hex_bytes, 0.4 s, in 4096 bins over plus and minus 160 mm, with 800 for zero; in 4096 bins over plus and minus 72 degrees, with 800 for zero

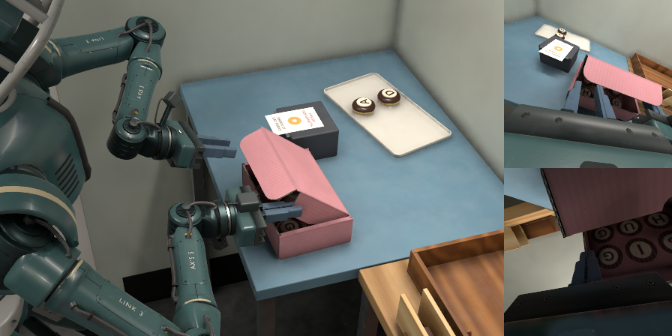R 67 944 994, 95 12 29, -28 -3 96, 2. L -61 913 1140, 87 38 32, 39 -12 -91, 26. Base. Camera 1877, -1 65 76, 100 1 0

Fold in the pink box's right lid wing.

800800800800800800F829A199E7A29204E865B6BF800800800
